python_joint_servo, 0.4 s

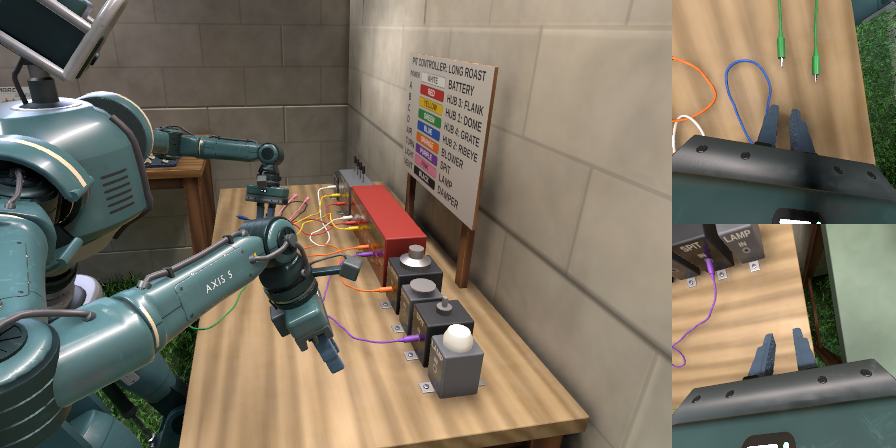R joints 70 73 -74 123 65 -75 51, 449 -301 138, 41 1 -91, 2 -100 0, 26. L joints 27 71 -34 101 92 -90 -97, 370 364 51, -15 -30 -94, -88 47 -1, 17. Torso joints 403. Base. Camera 355 -827 579, 17 90 -40, 98 -18 1
right.servo_j([1.229, 1.269, -1.293, 2.154, 1.137, -1.312, 0.891])
right.gripper.move(0.026)
left.servo_j([0.472, 1.236, -0.598, 1.764, 1.606, -1.566, -1.696])
left.gripper.move(0.017)
torso.move(0.403)
base.move(0.000, 0.000, 0.000)

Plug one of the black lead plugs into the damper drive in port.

left.servo_j([0.433, 1.210, -0.619, 1.734, 1.569, -1.509, -1.719])
